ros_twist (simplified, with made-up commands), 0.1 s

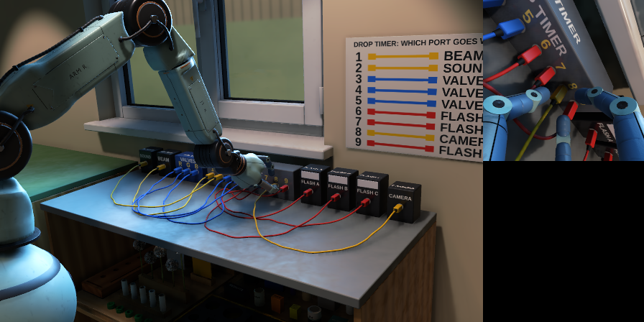R 655 -95 65, 85 -1 -52, 24 -87 42, 35, tips 0 -27 147, 20 12 147, -22 12 147. Base. Camera -403 -844 484, 76 60 -27, 61 -79 -6

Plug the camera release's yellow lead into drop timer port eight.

twist: {linear: {x: -0.163, y: 0.002, z: 0.137}, angular: {x: 0.00, y: 0.00, z: 0.00}}
gripper: {position: 0.053}
thumb: {thumb_x: 0.000, thumb_y: 0.014, thumb_z: -0.005}
index: {index_x: 0.000, index_y: 0.000, index_z: 0.000}
middle: {middle_x: 0.044, middle_y: -0.023, middle_z: -0.004}
cmd_vel: {linear: {x: 0.000, y: 0.000}, angular: {z: 0.00}}
